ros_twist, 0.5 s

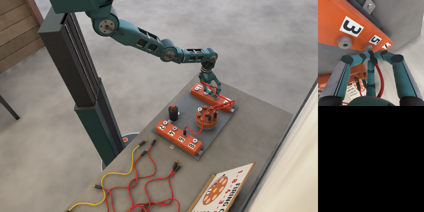R 590 55 95, 38 -47 -79, 75 -35 56, 12, tips 0 -12 153, 15 9 151, -11 6 149. Base. Camera 335 -910 1180, -5 64 -77, 100 -1 -8

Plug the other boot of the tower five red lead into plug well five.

twist: {linear: {x: 0.000, y: 0.000, z: 0.000}, angular: {x: 0.00, y: 0.00, z: 0.00}}
gripper: {position: 0.031}
thumb: {thumb_x: 0.000, thumb_y: -0.041, thumb_z: 0.006}
index: {index_x: 0.047, index_y: 0.027, index_z: 0.028}
middle: {middle_x: -0.057, middle_y: 0.033, middle_z: 0.032}
cmd_vel: {linear: {x: 0.000, y: 0.000}, angular: {z: 0.000}}
